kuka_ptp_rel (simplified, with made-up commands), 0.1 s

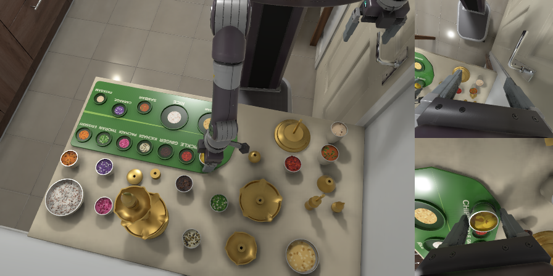R joints -1 77 18 49 -21 36 100, 565 -226 33, 3 -20 -98, 99 13 1, 70. L joints 0 1 12 142 0 25 0, 278 188 318, 0 0 -100, 0 100 0, 94. Torso joints 863. Base. Camera 914 -179 1007, -40 -5 -92, -9 100 -1

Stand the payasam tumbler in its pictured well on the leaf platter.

R: PTP_REL {A1 0.03, A2 -2.46, A3 0.63, A4 1.77, A5 0.01, A6 0.04, A7 -0.05}
